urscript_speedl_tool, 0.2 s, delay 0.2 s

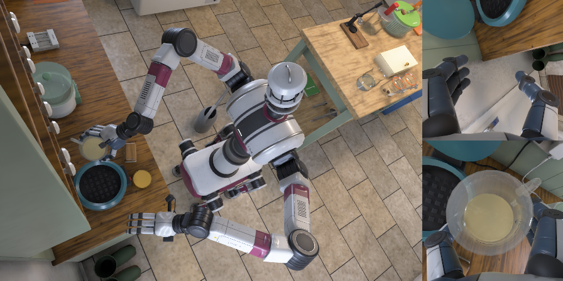R -124 1117 402, -66 73 -19, -65 -43 63, 89, tips 0 -55 145, 23 47 147, 0 52 147, -23 49 147. L 74 1059 115, -71 71 1, 71 71 -1, 80, tips 0 49 145, 23 -48 146, 0 -48 147, -23 -48 147. Camera 1261, 27 88 38, 96 -29 0

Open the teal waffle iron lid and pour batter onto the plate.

speedl(in_tool([0.052, -0.016, 0.021, -0.14, -0.19, -0.61]), a=5) # right
rq_move(104) # right
set_thumb([0.000, 0.000, 0.000]) # right
set_index([0.000, 0.000, 0.000]) # right
set_middle([0.000, 0.000, 0.000]) # right
set_ring([0.000, 0.000, 0.000]) # right
speedl(in_tool([0.000, 0.000, 0.000, 0.00, 0.00, 0.00]), a=5) # left
rq_move(94) # left
set_thumb([0.000, 0.000, 0.000]) # left
set_index([0.000, 0.000, 0.000]) # left
set_middle([0.000, 0.000, 0.000]) # left
set_ring([0.000, 0.000, 0.000]) # left
